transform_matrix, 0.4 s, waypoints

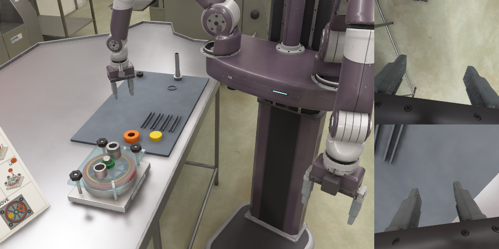R 177 -564 916, -3 -7 -100, 87 -49 1, 54. L 377 311 993, 0 0 -100, 0 100 0, 94. Base. Camera 1026 430 1630, -64 -52 -56, -61 79 -3
right matrix: 0.487 0.873 -0.031 0.177 0.871 -0.487 -0.067 -0.564 -0.074 0.006 -0.997 0.916; gripper: 0.054
left matrix: -1.000 0.000 -0.002 0.377 0.000 1.000 -0.001 0.311 0.002 -0.001 -1.000 0.993; gripper: 0.094
base: 0.000 0.000 0.000

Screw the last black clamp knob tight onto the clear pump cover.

right matrix: 0.441 0.896 -0.056 0.049 0.889 -0.445 -0.109 -0.643 -0.122 -0.002 -0.992 0.904
left matrix: -1.000 0.000 -0.001 0.377 0.000 1.000 0.000 0.310 0.001 0.000 -1.000 0.993
